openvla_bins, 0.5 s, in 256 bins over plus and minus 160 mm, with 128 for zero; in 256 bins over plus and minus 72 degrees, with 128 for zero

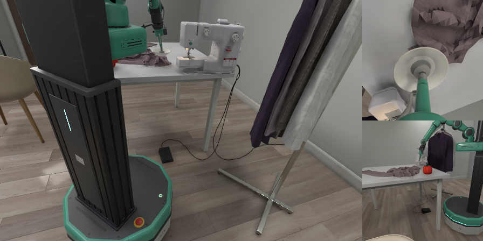R -122 -428 1212, 7 66 75, -20 -72 66, 0. Camera 1119, 7 -84 -54

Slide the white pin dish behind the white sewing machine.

200 130 171 128 157 144 0
